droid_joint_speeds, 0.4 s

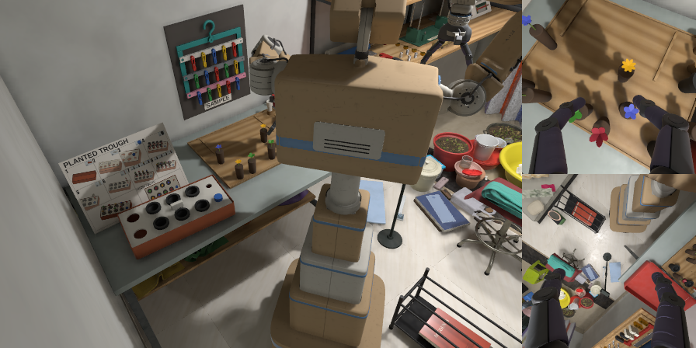R joints 153 33 -113 116 -83 52 75, 292 -252 527, 0 0 -100, 0 100 0, 126, tips 0 -74 146, 0 74 147. L joints 85 21 -127 87 -78 -17 -25, 377 374 135, 5 49 -87, 99 -12 -1, 72, tips 0 44 146, 0 -44 147. Torso joints 660. Base. Camera -996 -69 1127, 70 27 -66, 31 -95 -5

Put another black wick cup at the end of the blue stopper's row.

[0.00, 0.00, 0.00, 0.00, 0.00, 0.00, 0.00, 0.00, 0.000, 0.000, 0.000, 0.000, 0.000, 0.000, -0.03, -0.51, -0.03, -0.37, 0.12, -0.09, -0.53, 0.43, 0.000, 0.000, 0.000, 0.000, 0.000, 0.000, 0.000, 0.000, 0.000, 0.000]
